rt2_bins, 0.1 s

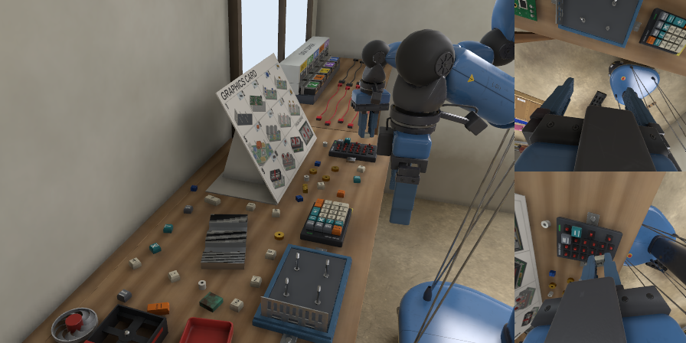R 423 -132 74, 0 0 -100, -94 -34 0, 17. L 361 447 200, 0 0 -100, 0 -100 0, 94. Base. Camera 427 1083 564, 23 -85 -47, -97 -26 0

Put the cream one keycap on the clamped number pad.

0 128 134 125 127 128 106 220 128 128 128 128 128 128 0 128 128 128
